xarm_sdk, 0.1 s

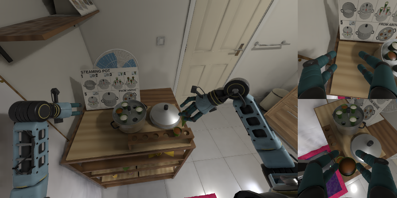R 436 -245 248, 30 53 -79, 87 -50 0, 37, tips 19 -27 131, 19 26 131, -19 28 132, -19 -29 131. L 558 291 234, 67 1 -74, 1 -100 0, 51, tips 18 34 131, 19 -34 131, -19 -34 131, -19 34 131. Base. Camera 134 -16 652, 71 -13 -69, -18 -98 0
right.set_servo_cartesian([435.9, -245.2, 248.2, -179.9, -37.4, 59.9])
right.set_gripper_position(284)
right.move_thumb(18.6, -27.0, 130.9)
right.move_index(18.6, 26.5, 130.8)
right.move_middle(-18.6, 28.2, 131.6)
right.move_ring(-18.6, -28.5, 131.3)
left.set_servo_cartesian([557.7, 291.2, 234.3, -179.6, -42.2, 0.2])
left.set_gripper_position(392)
left.move_thumb(18.4, 33.9, 131.1)
left.move_index(18.6, -33.7, 131.0)
left.move_middle(-18.6, -34.0, 131.1)
left.move_ring(-18.6, 33.9, 131.0)
base.move(0.0, 0.0, 0.0)

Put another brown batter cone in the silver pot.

right.set_servo_cartesian([481.6, -195.0, 259.8, -180.2, -38.1, 59.0])
right.set_gripper_position(287)
right.move_thumb(18.6, -27.2, 130.9)
right.move_index(18.6, 26.8, 130.9)
right.move_middle(-18.6, 24.4, 130.8)
right.move_ring(-18.6, -24.8, 130.7)
left.set_servo_cartesian([558.0, 291.5, 233.8, -179.7, -42.1, 0.2])
left.set_gripper_position(398)
left.move_thumb(18.4, 34.4, 131.2)
left.move_index(18.6, -34.1, 131.0)
left.move_middle(-18.6, -34.3, 131.1)
left.move_ring(-18.6, 34.3, 131.1)
